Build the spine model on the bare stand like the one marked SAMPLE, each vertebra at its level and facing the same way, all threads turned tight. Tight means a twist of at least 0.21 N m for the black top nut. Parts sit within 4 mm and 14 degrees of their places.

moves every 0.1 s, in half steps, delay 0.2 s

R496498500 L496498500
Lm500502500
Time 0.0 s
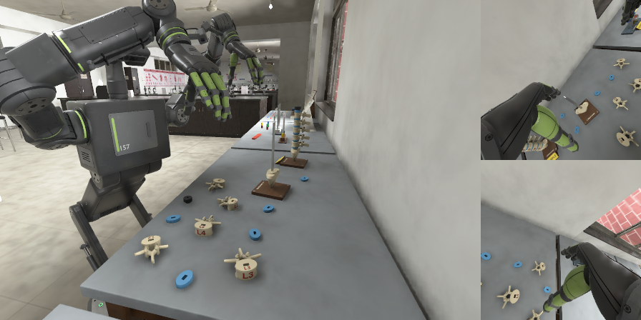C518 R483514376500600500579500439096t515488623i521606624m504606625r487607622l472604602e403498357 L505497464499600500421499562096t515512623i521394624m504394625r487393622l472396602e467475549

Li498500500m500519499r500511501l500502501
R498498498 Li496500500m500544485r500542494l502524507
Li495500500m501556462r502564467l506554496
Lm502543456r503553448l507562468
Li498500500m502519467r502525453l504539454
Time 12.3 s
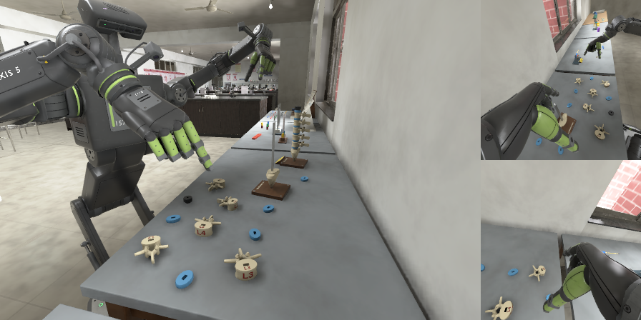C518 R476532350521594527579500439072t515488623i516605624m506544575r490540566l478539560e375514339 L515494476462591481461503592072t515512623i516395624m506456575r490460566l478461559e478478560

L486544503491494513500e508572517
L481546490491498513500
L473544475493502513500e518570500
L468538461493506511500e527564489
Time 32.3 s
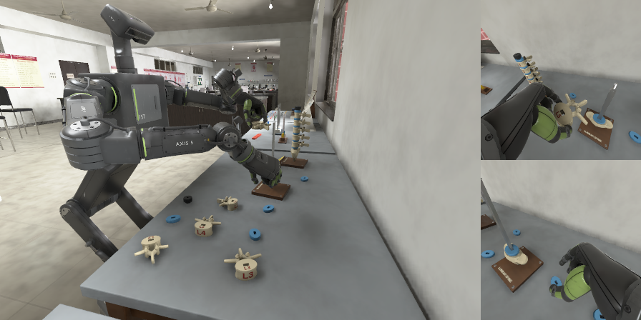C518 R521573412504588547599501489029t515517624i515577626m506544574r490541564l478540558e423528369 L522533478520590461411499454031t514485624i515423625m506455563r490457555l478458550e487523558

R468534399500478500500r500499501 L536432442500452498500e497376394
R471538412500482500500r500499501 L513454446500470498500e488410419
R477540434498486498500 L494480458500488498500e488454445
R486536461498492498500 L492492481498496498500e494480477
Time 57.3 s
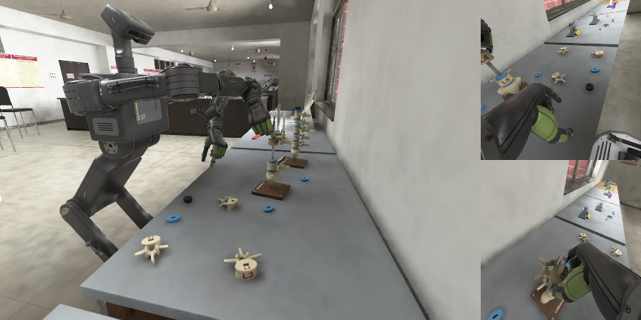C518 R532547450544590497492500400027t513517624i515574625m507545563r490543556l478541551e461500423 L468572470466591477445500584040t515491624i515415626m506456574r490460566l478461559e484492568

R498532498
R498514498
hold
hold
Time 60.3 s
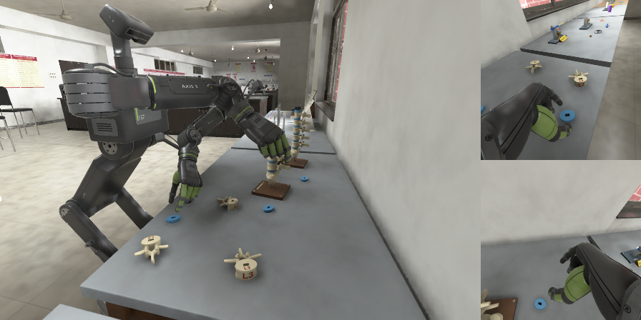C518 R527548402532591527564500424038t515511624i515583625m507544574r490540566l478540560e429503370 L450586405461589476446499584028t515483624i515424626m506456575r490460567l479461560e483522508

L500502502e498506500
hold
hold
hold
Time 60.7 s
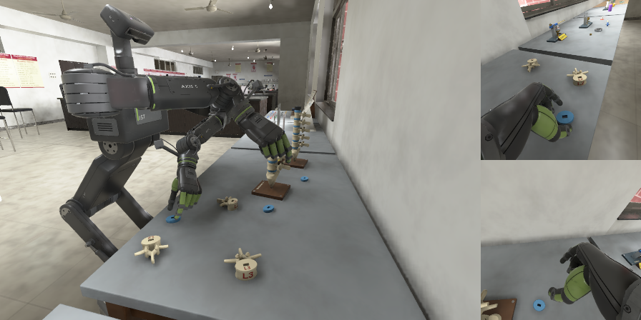C518 R527548402531591527565500424038t515511624i515583625m507544574r490540566l478540560e429503370 L450589403461589475445500584028t515483624i515424626m506456575r490460567l479461560e481529507

R498496504
R499496508 L501496506
hold
hold
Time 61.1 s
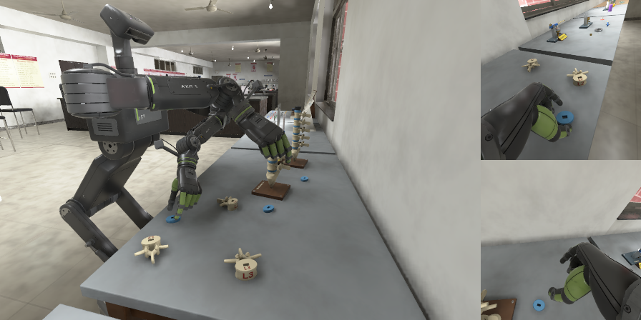C518 R527548402532591527565500424038t515511624i515583625m507544574r490540566l478540560e429503370 L450589403461589475445500584028t515483624i515424626m506456575r490460567l479461560e481529507

R500498502
hold
hold
L496508502500502500500e496516500
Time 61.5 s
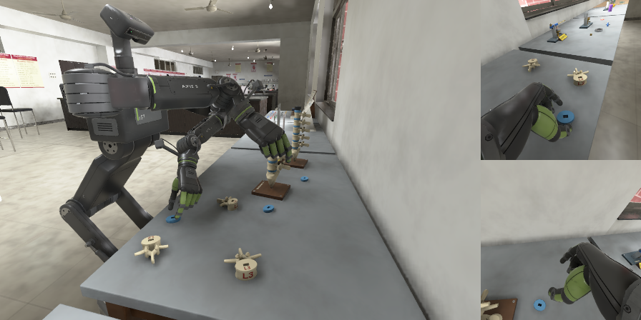C518 R527548402532591527565500424038t515511624i515583625m507544574r490540566l478540560e429503370 L450589404461589475445500584028t515483624i515424626m506456575r490460567l479461560e481528507

L494520501498504500500e490536505
L496520500e490532505
Le494516499
hold
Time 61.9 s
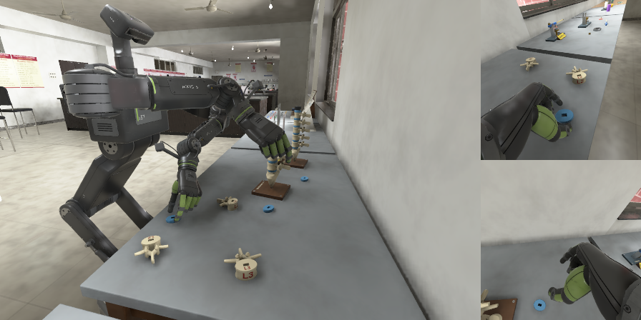C518 R527548402532591527565500424038t515511624i515583625m507544574r490540566l478540560e429503370 L449592403460588475447500585028t515483624i515424626m506456575r490460567l479461560e480532508

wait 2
L498500502
L498504504e496514502
L498508504e492522505
L498508502e492522503
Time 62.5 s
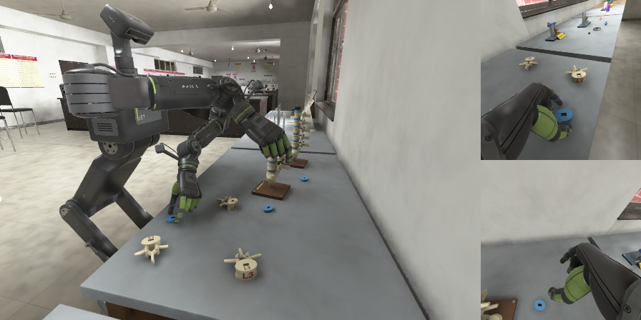C518 R527548403532591527565500424038t515511624i515583625m507544574r490540566l478540560e429503370 L449593403460588475447500585028t515483624i515424626m506456575r490460567l479461560e479534508

L498498502e500498498
hold
hold
hold
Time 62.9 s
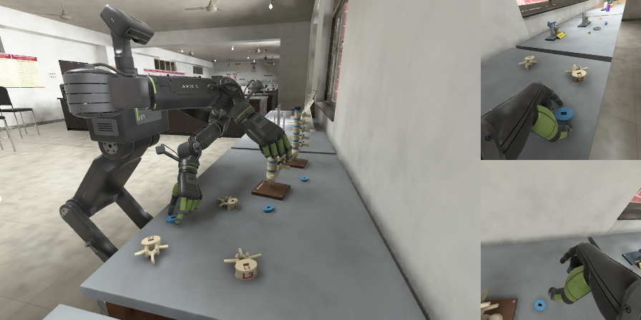C518 R527548403532591527565500424038t515511624i515583625m507544574r490540566l478540560e429503370 L450593403460588475447500585028t516483624i515424626m506456575r490460567l479461560e479537509

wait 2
Lt500495500i500505500
hold
Lt500495500i500505500
Lt500495500i500505500
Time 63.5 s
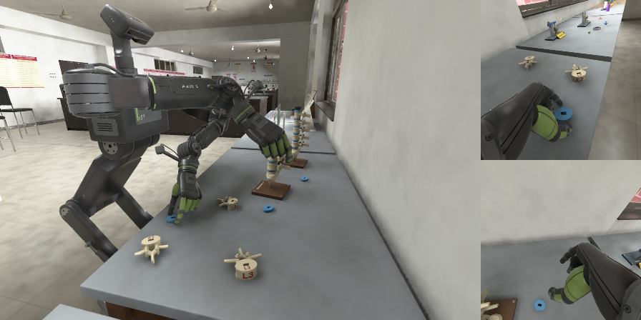C518 R527548402532591527565500424038t515511624i515583625m507544574r490540566l478540560e429503370 L449593403460588475447500585027t515482624i515424626m506456575r490460567l479461560e479536509

Lt499496500i499505500
Lt499496500i500506500
Lt499495500i500506500
Lt500497499i501504499m500500499r500500499
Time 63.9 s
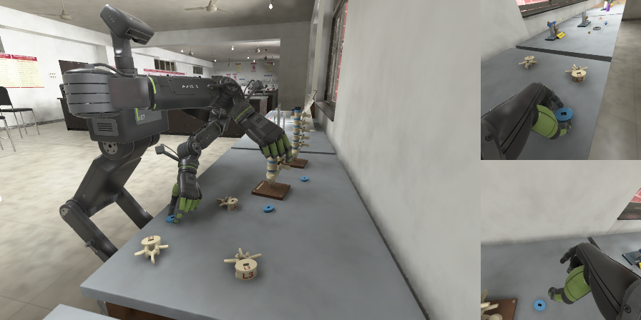C518 R527548402532591527565500424038t515511624i515583625m507544574r490540566l478540560e429503370 L449593403460588475447500585018t516477625i515431626m506456575r490460567l479461560e479536509

L500500502t500492498i501507498m500500498r500500498l500500498
Lt500489497i501510497m500500497r500500497
L498500502t500493499i501505499m500500497r500500497l501500497
Lt499495499i500504499m500500497r500500497
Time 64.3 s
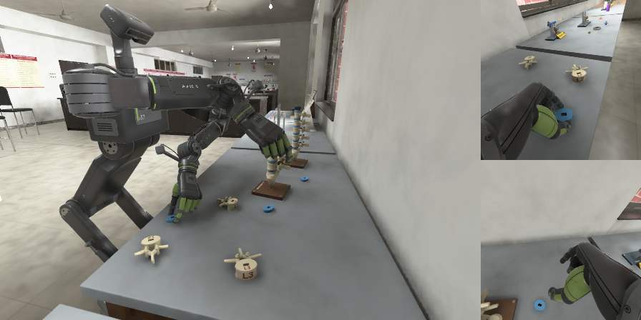C518 R527548403532591527565500424038t515511624i515583625m507544574r490540566l478540560e429503370 L450594403460588475447500585016t516476624i515433625m507456573r490460565l479461559e479536509

L498502502t499494499m500500497r500500497l501499497
Li500507498m500500497r500500497
Lt500492498i501508498m500500497r500500497l500500498
Lt500491498i502509498m500500497r500500497l500500498
Lt500490498i502510498m500500497l500500498
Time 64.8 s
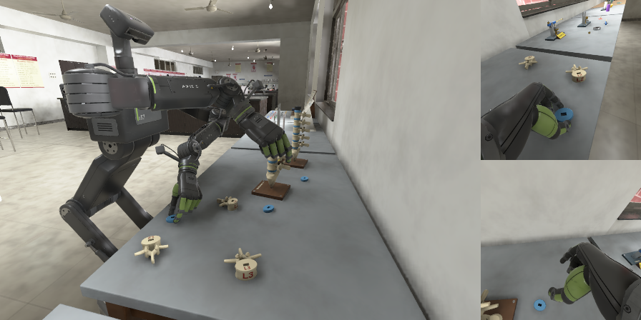C518 R527548403532591527565500424038t515511624i515583625m507544574r490540566l478540560e429503370 L450594403460588475447500585016t516475624i515433625m507456569r490460561l479460555e479536509

Lt499489497i501511497m500500497r500499498l500499498
Lm500500497r500499498
L498496502m500499498l500499499
L498476502t500489498m500499498r499499499l500499499e500504504
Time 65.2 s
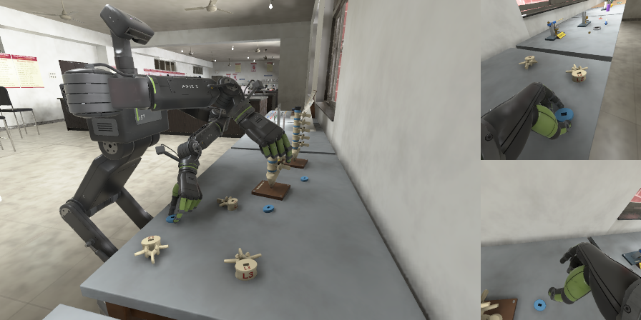C518 R527548403532591527565500424038t515511624i515583625m507544574r490540566l478540560e429503370 L450594403460588475447500585015t516475624i515434625m507456565r490460558l479460553e479536509

L501450506t500490498i501508498r499499499e501510512
L519428524500494500500t500494499i501505499l500499499e511504531
L539418546500488500500t500495499i501504499m500500502r500499500l500500501
L559420566500482500500t500494499r500499501
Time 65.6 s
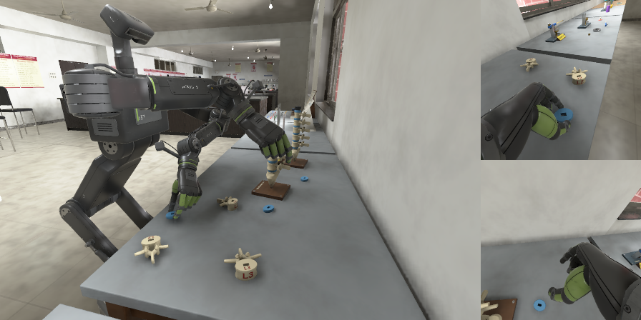C518 R528548402532591527565500424038t515511624i515583625m507544574r490540566l478540560e429503370 L450589404460588475447500585016t515475624i515434625m507455563r490459557l478459552e479537510

L570430577500480500500t501493499i501506499
L577434583500478500500t501492499i501508499
L575436585500478502500t501491498i501509498m500500499r500500499l501500499e523458586
L575436585500478502500t500490498i501511497r500499499
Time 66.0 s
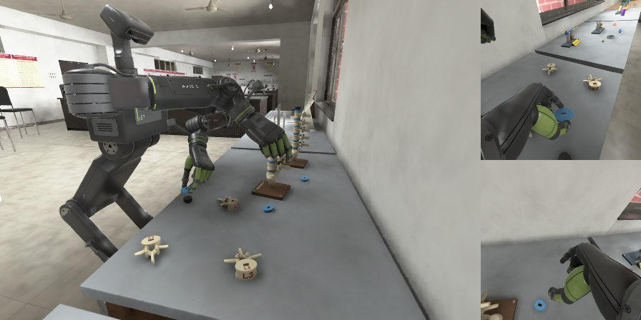C518 R528548403532591527565500424038t515511624i515583625m507544574r490540566l478540560e429503370 L462573416464588470437500578016t515475624i515433625m507455565r490458558l478459552e485533524

L577434583500478500500t501489498i502511497
L577434581500478500500m500500499r500499499l500499499
L579434580500478500500
L581436580500478500500t501491498i501509498e495454569
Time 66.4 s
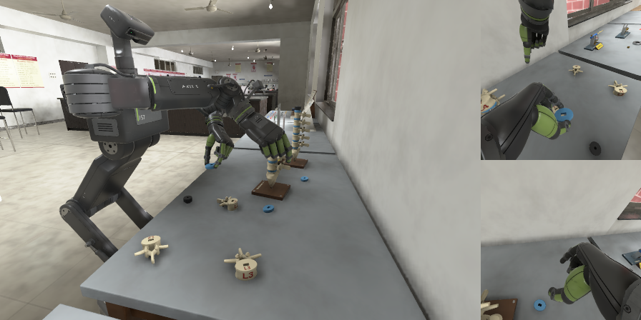C518 R527548403532591527565500424038t515511624i515583625m507544574r490540566l478540560e429503370 L479559433469588464425500566016t516475624i515433625m507455564r490457557l479459552e489524543

L582436578500480500500t500492498i500508498
L584434574500480500500t500495499i500504499
L586434572500478500500m500500502r500501501l501501502
L587434568500476500500r500501502
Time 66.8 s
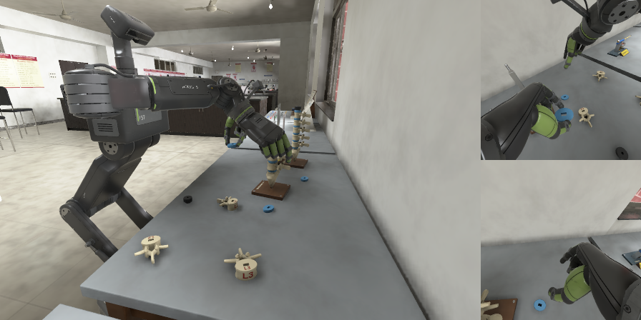C518 R527548403532591527565500424038t515511624i515583625m507544574r490540566l478540560e429503370 L497546449475588460415500553016t516475624i515433625m507455563r490457556l478458551e488515559

L591436561500478500500t500495499m500501503
L596436553502478500500
L599436540502478500500e503462490
L588440513500478500500i500506499r500500501l500501501
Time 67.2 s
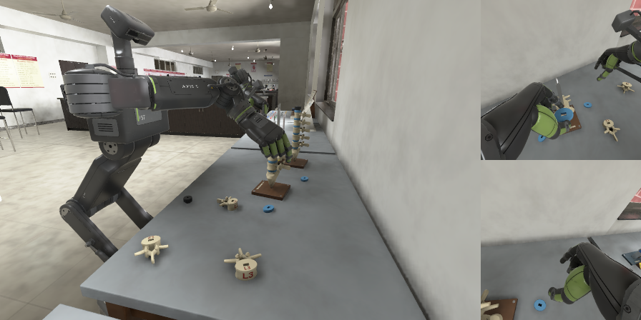C518 R528548403532591527565500424038t515511624i515583625m507544574r490540566l478540560e429503370 L517532463482588456408500538016t516475624i515433625m507455565r490458558l479459553e486509567

L569446487500480498500
L533464469500488498500t501494499i501507499
L502482462500494498500t501492498i502508498m500499499r500500499l500499499
L491494475t500494499i501507499m500499498r500500498
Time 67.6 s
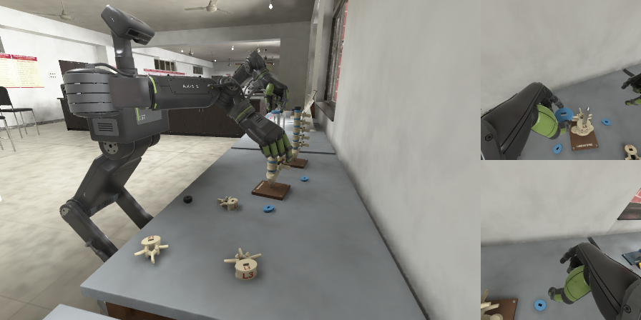C518 R528548403532591527565500424038t515511624i515583625m507544574r490540566l478540560e429503370 L537520466488588454403499524016t516475624i515433625m507456566r490458559l479460553e488502561

L493496493t500495499i501505499m500500499r500500499
L496498500m500500501
Lr500500501l501501501
hold
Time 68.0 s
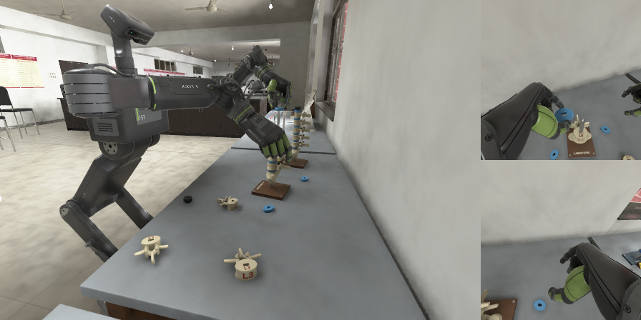C518 R527548403532591527565500424038t515511624i515583625m507544574r490540566l478540560e429503370 L537518461490588454402500521016t516475624i515433626m507455565r490458558l478459553e489500556

hold
hold
L496498500
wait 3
L498498500
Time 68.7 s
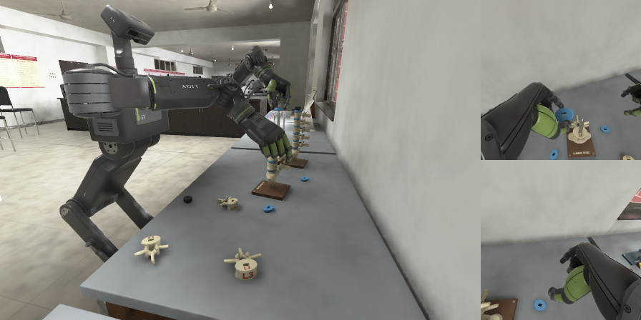C518 R528548403532591527565500424038t515511624i515583625m507544574r490540566l478540560e429503370 L537518460490588454402500521016t516475624i515433626m507456566r490458559l479460553e489500556

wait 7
L486502483500502500500
L474506462500506500500
L471512457500506500500
L478514464500504500500
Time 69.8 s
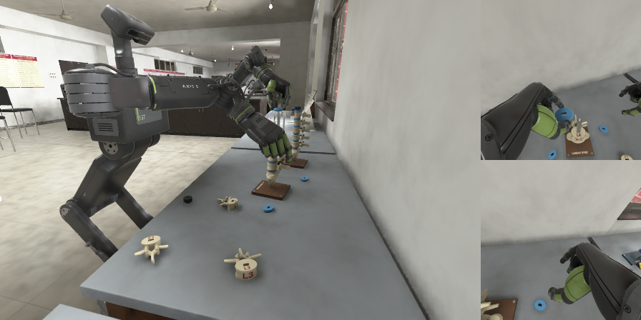C518 R528548403532591527565500424038t515511624i515583625m507544574r490540566l478540560e429503370 L535519458490588454402500522016t516475624i515433626m507456566r490458559l479460553e489500555

L486514481
L493514495500502500500
L498508502
L498502504
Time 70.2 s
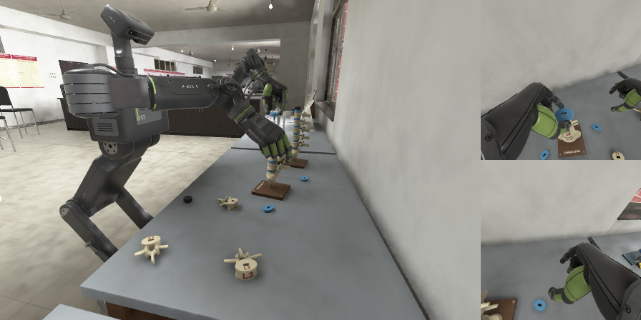C518 R528548402532591527565500424038t515511624i515583625m507544574r490540566l478540560e429503370 L531522451488588455403500525016t516475624i515433626m507456566r490458559l479460553e490502550

hold
hold
L498512500
L498528500e500512502
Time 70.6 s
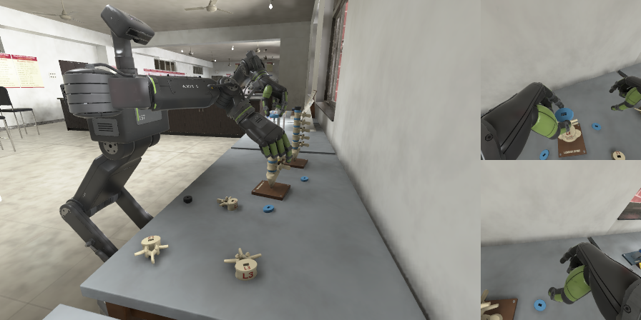C518 R528548403532591527565500424038t515511624i515583625m507544574r490540566l478540560e429503370 L531523451488588455403500525016t516475624i515433626m507456566r490458559l479460553e490502551

L498546502e500516504
L498558502
L498578502t501496499m500500501r500500501
L498594502
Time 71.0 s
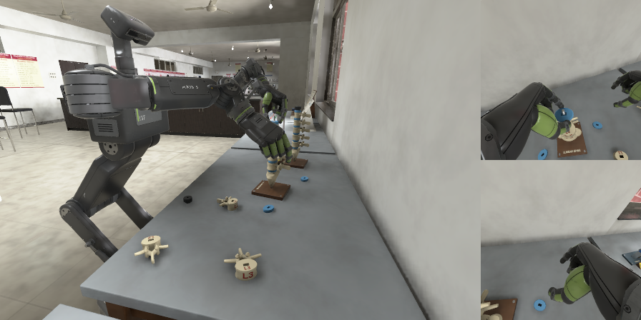C518 R528548403532591527565500424038t515511624i515583625m507544574r490540566l478540560e429503370 L532530451488588455403500525016t516475624i515433626m507456566r490458559l479460553e490504552

L498592502
L498576502
L498552502
L498532500e498514498
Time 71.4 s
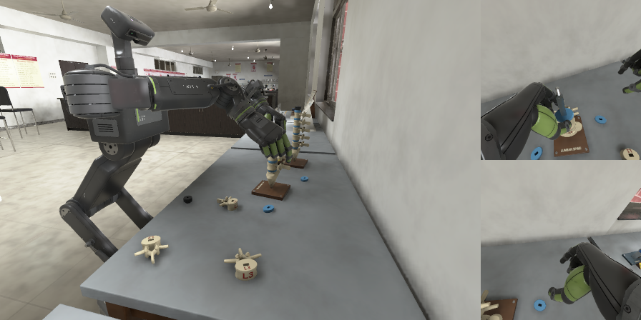C518 R528548403532591527565500424038t515511624i515583625m507544574r490540566l478540560e429503370 L532549451488588455403500525016t517476624i516433626m507456567r490458560l479460554e489514553

L498514500e500502496
hold
Lt500494499i500506499r500500499
Lt500492499i500507498m500500499
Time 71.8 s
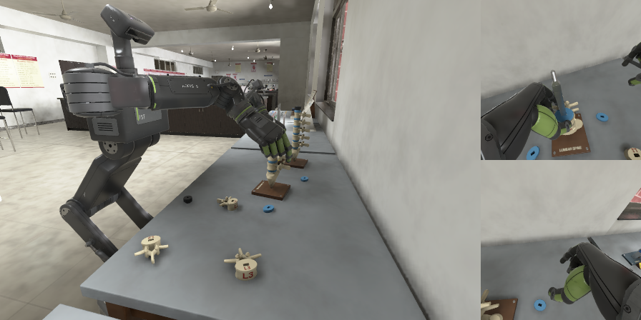C518 R527548403532591527565500424038t515511624i515583625m507544574r490540566l478540560e429503370 L532555451488588454403500525016t517476624i516433625m507456567r490458560l479460554e489518553

L498498502500500500500t500491499i500508498m500500498r499500498l500499499
Lm500500497r499499498l500499498
Lr500499498
Lr500499498
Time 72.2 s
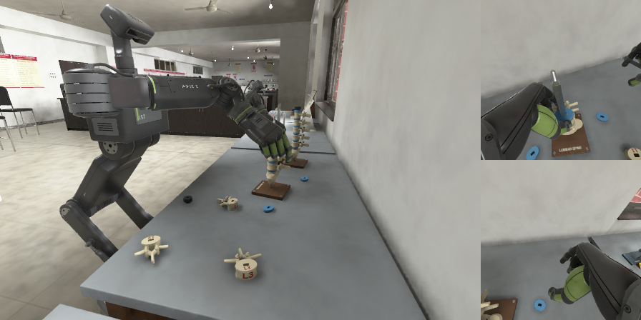C518 R527548403532591527565500424038t515511624i515583625m507544574r490540566l478540560e429503370 L532555451488588454403500525016t517475624i515433625m507456565r490458558l479459553e489518553

L498498502
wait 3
Lt499492498m500499499l500499499
Lt500496499i501504499m500500499
L498502502t500501500i500499500m500501500l500500501
Lt500502500i500498500m500501501l500501501
Lt500504500i500496500m500500501
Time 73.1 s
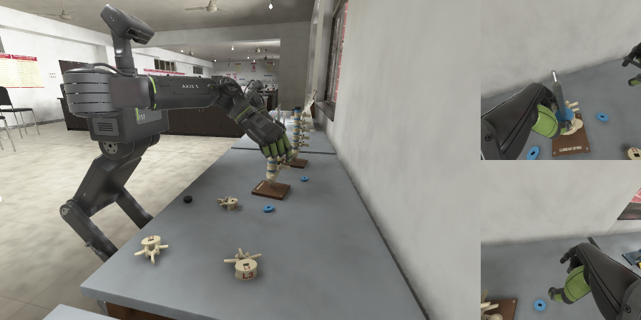C518 R528548403532591527565500424038t515511624i515583625m507544574r490540566l478540560e429503370 L532555451488588454403500525016t517476625i515433625m507455563r490457556l478458551e489518553

L498500500t499511500i500488500m500500503r500502502l500500502
Lt499509500i500488500m500500506r500502504l500500503
Lt499506500i500492500m500501507r500503504l501502505
Li500498500m499500506r500501506l501501503
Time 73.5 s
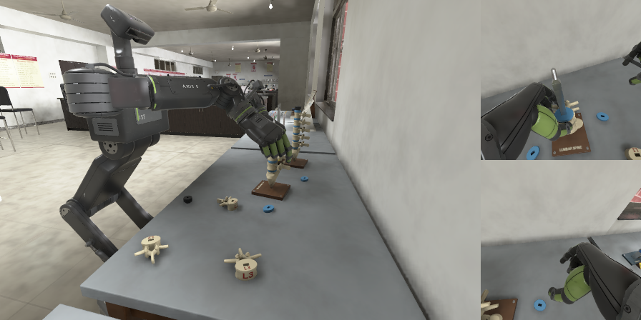C518 R528548403532591527565500424038t515511624i515583625m507544574r490540566l478540560e429503370 L532556451488588454403500525027t517483625i515425625m507456565r490458557l478459552e489518554

Lt499500500m499500505l501502504
Lr500500504
L498496502m500500502
Lr500500502l500500502
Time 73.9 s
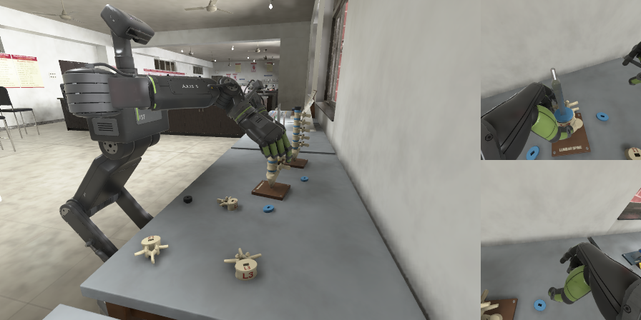C518 R527548403532591527565500424038t515511624i515583625m507544574r490540566l478540560e429503370 L532556451488588454403500525033t516486625i515420625m506456573r490460564l479461557e489518553

L499482510
L502462522
L495456549502500500500
L478466581504500500500
L452480577506500499500
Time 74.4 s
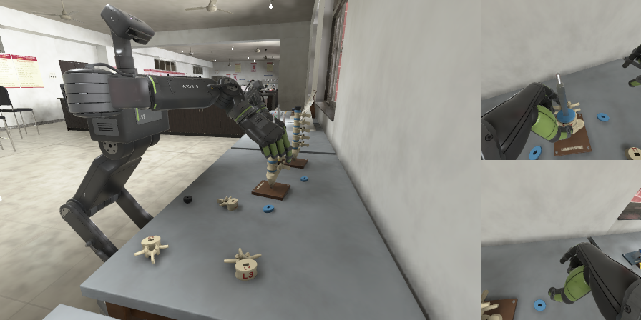C518 R528548403532591527565500424038t515511624i515583625m507544574r490540566l478540560e429503370 L532552453488588454403500525032t515486625i515420625m506456574r490460566l478461560e489517555

L424490546508500499500e483490550
L419496518508500499500e491488527
L436498504506500499500e495494515
L462500502e498496504
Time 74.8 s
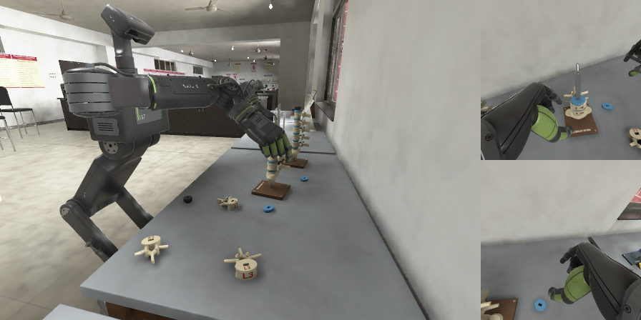C518 R527548403532591527565500424038t515511624i515583625m507544574r490540566l478540560e429503370 L523547467489590458403500525032t515486625i515420625m506456574r490460566l478461560e485514568

L484498500
hold
hold
hold
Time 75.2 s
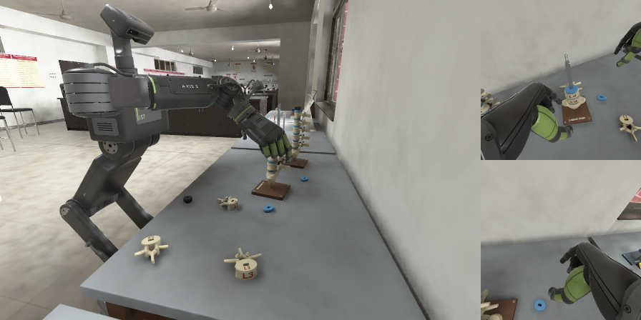C518 R528548403532591527565500424038t515511624i515583625m507544574r490540566l478540560e429503370 L514547468490591460403500525032t515486625i515420625m506456574r490460566l478461560e485513570

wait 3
L498498500
hold
hold
L496498500
B503503500
B510512500
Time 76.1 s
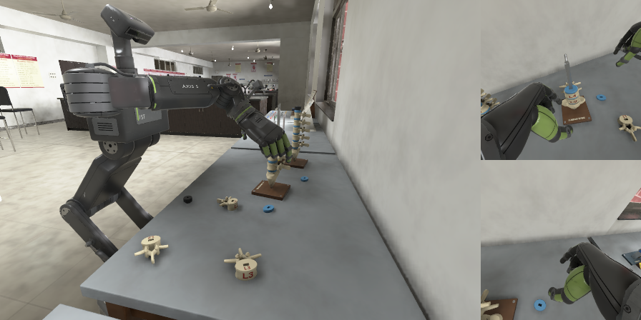C518 R528548403532591527565500424038t515511624i515583625m507544574r490540566l478540560e429503370 L514547468490591460403500525032t515486625i515420625m506456574r490460566l478461560e485513570

B519523500
B528534501
L509504511 B535541501
B538545501
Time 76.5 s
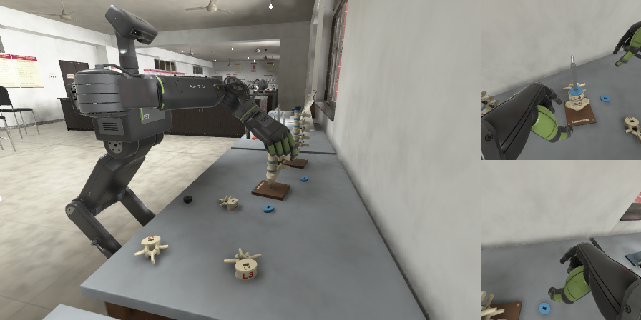C518 R533548407532591527565500424038t515511624i515583625m507544574r490540566l478540560e434503374 L520547472490591461403500525032t515486625i515420625m506456574r490460566l478461560e490513574

B538545500
B535542501
B530536500
B522527501
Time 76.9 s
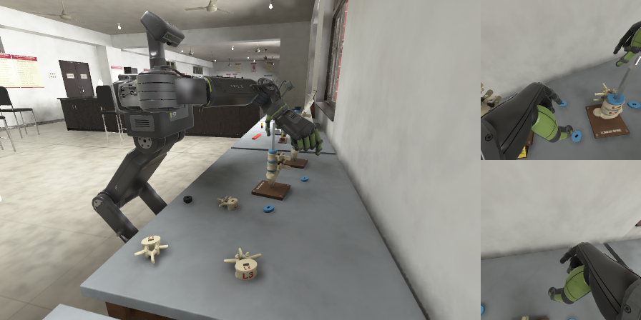C518 R556548422531591527565500424038t515511624i515583625m507544574r490540566l478540560e455503388 L543548488489591460403499525032t515486625i515420625m506456574r490460566l478461560e509513588

B514516500
hold
hold
hold
